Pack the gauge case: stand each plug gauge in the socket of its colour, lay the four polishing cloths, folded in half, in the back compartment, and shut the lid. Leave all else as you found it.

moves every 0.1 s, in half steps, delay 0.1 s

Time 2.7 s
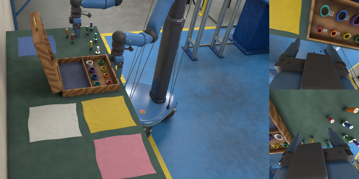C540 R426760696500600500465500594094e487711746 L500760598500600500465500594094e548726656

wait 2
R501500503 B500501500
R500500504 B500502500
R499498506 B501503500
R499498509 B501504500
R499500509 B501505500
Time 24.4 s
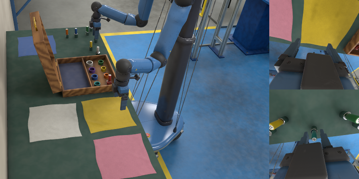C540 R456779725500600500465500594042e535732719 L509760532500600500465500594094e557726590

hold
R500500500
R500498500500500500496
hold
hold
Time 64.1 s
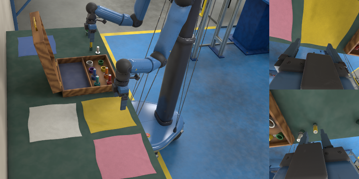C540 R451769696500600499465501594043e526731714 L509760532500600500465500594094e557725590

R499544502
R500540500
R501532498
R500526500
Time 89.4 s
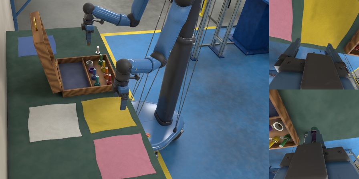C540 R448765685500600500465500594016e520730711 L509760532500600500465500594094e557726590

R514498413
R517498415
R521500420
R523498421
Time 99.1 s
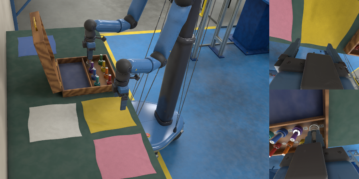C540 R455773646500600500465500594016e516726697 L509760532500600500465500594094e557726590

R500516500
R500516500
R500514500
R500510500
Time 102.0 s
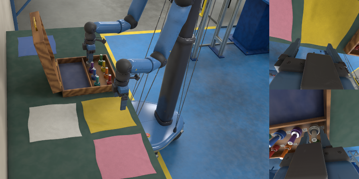C540 R455775646500600500465500594040e516727697 L509760532500600500465500594094e557726590

R500438500500500500510
R500448500
R500464500
R500482500
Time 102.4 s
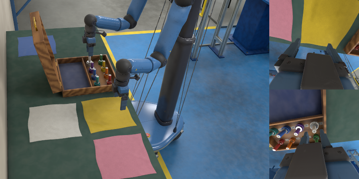C540 R455763646500600500465500594046e515726696 L509760532500600500465500594094e557725590

hold
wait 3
B500501500
B503508500
B508519500
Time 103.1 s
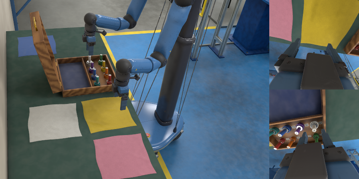C540 R455762646500600500465500594050e514725695 L509760532500600500465500594094e557726590

B513531500
R500502489 B517542500
B520550499
B522555499
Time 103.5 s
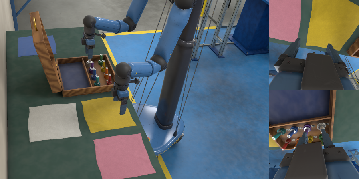C540 R455762634500600499465501594050e514725682 L508759520500600499465500594094e557726577

B523556500
B522554500
B520550499
B517543499
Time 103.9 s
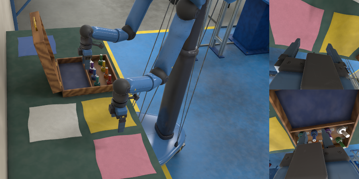C540 R454762606500600500465500594050e513725656 L507760491500600500465500594094e556725550

B513533500
B509522500
B504509500
hold
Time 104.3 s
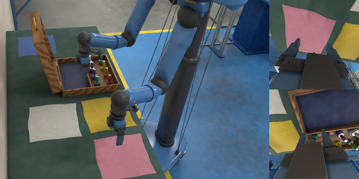C540 R454762589500600500465500594050e513725639 L507761474500600501465499594094e556725533

hold
hold
hold
hold
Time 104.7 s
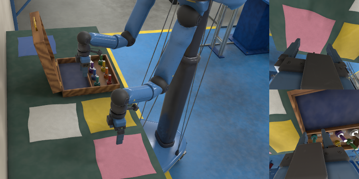C540 R454762591500600499465501594050e513725639 L507759476500600500465500594094e556725534

hold
hold
hold
hold
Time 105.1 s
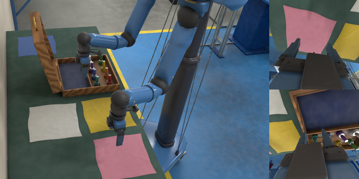C540 R454762589500600500465500594050e513725639 L507760474500600500465500594094e556726533

R508500497500506500500 L500500511500506500497
R515500489500514500500 L498504516500514500493
R519500484500518500500 L496506520500520500500
R520502482500520500500 L498506523500520500491
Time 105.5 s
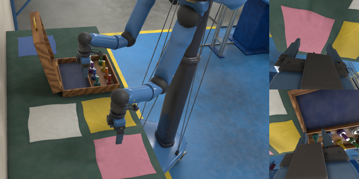C540 R455762589500600500470500595050e514726639 L507760477500600500470500595092e556726535

R522502483500522500500 L498506527500522500500
R526502484500524500500 L496506531500524500495
R526502482500526500500 L495508535500526500500
R528502479500528500500 L495508535500528500494
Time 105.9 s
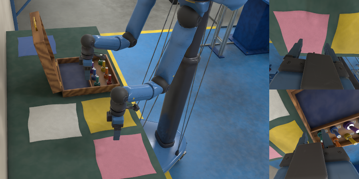C540 R460763584500600500486500599050e516726638 L506762483500600500487500599078e558727538

R530502479500530500500 L497508535500530500500
R530502478498530499500 L495508535500530500495
R531500476498532499500 L496508537500530500500
R531500476500532500500 L495508539502532501493
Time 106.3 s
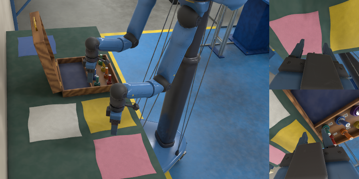C540 R466763580500600500509500600050e518726637 L505764491500600500509500600067e560729543

R531502476500532500500 L495510541502532501500
R534502475500532500500 L495510541500532500494
R534502475500534500500 L495510541500534500500
R534502475500534500500 L493508540500534500496
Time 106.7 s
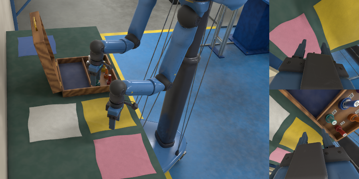C540 R473764574499600500534500594050e520726635 L504766499500600500533500594054e563730548

R534502475498534499500 L495508541500534500500
R534504475498534499500 L495510541500534500500
R530512478500532500500 L495510539500532500500
R525520480500532500500 L496512537502532501500
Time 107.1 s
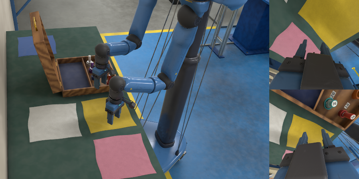C540 R481765568499600500557500582050e523726633 L503768508500600500557500582050e566731552

R519526484500532500500 L494514536502532501500
R513532490500530500500 L496518533500530500500
R506534496498528499500 L496522526500528500500
R502534501498528499500 L496526522500528500500
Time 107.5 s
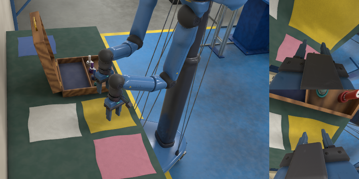C540 R485770564499600500575500566050e524726633 L502771516500600500575500566050e569732555

R499532502500526500500 L499528514500526500500
R500530500500524500500 L502530507500524500500
R500528500500524500500 L499528502499524502500
R500526500500522500500 L500526500500522500500
